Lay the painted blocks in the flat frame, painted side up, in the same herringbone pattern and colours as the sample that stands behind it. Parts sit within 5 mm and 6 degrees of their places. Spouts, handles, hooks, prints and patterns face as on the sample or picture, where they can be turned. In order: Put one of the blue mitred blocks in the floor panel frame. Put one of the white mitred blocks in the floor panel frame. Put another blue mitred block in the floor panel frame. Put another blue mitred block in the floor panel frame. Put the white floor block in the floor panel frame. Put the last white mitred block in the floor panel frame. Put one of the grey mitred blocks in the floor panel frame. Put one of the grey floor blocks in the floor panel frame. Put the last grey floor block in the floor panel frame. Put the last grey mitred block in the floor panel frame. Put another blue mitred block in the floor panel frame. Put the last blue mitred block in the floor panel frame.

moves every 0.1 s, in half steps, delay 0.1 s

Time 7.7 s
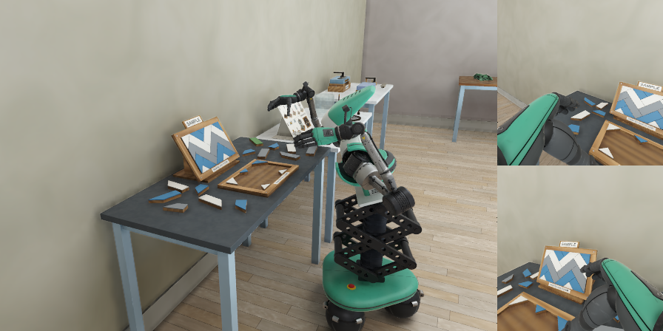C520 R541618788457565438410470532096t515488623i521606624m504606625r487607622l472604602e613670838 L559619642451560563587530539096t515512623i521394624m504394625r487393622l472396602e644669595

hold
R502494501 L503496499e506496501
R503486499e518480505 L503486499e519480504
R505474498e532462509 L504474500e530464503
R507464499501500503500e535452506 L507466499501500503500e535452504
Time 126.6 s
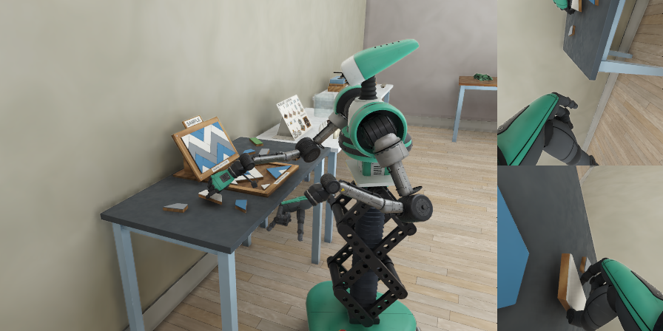C520 R456678651448574543436500423028t515517624i515575625m507544563r490542557l478542552e568644693 L524664531463577447582500443072t515512623i515395624m506457574r490460566l478461560e638655550

R540472596500476500500e534510614
R548490614498472499500
R554498620498470499500
R555498621500470500500
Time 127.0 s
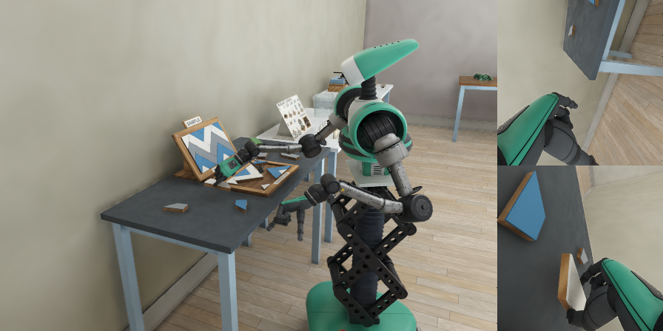C520 R463674668442574535448500414029t515517624i515575625m507545562r490542556l478542551e575646713 L524664531463577447582500443072t515512623i515395624m506457574r490460566l478461560e638655550

R558500620501470498500
R561500620501470498500
R564500619498470499500e571454586
R564502619498470499500e569458569
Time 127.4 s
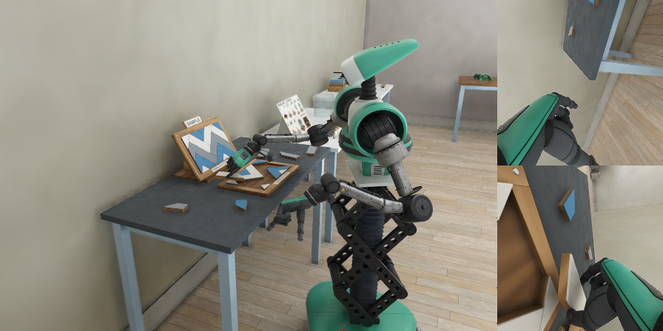C520 R478674696435574519472500404028t515517624i515575625m507545562r490542556l478542551e594636742 L524664531463577447582500443072t515512623i515395624m506457574r490460566l478461560e638655550

R567500616500470500500
R568500615501470498500
R571498614501470498500
R572500612500470500500
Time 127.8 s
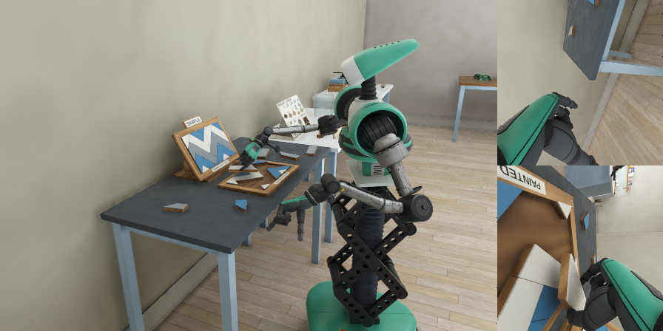C520 R491674718433574506492500400028t515517624i515575625m507545562r490542556l478542551e605630750 L525664531463577447582500443072t515512623i515395624m506457574r490460566l478461560e638655550

R576502610500470500500
R578504606498470499500
R574510600499472497500t502519497r500501500
R569518590501474498500
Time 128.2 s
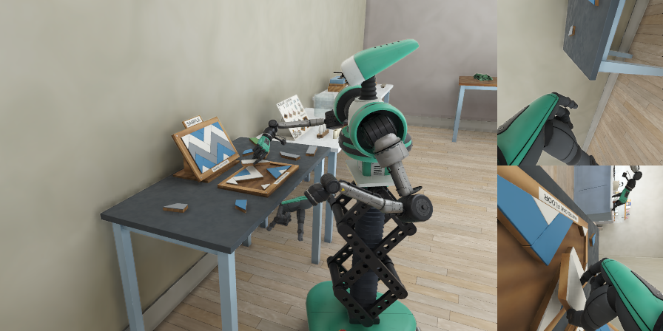C520 R508674740433574490515499401028t515517624i515575625m507545562r490542556l478542551e613624755 L524664531463577447582500443072t515512623i515395624m506457574r490460566l478461560e638655550

R554520567501482498500
R534516542501490498500
R518510522501494498500
R507506508
